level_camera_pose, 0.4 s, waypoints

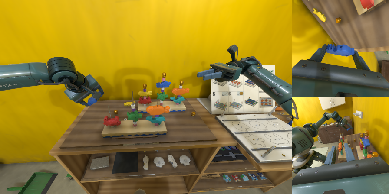R 246 138 405, -97 15 -19, -20 0 98, 27. L -253 248 405, -7 80 60, -69 40 -61, 81. Base. Camera 410, 0 52 86, 100 0 0
R561534351403515481480500598027 L437562351493580560431540439081 B500500500

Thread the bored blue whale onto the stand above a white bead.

L442546345494574567479565427078
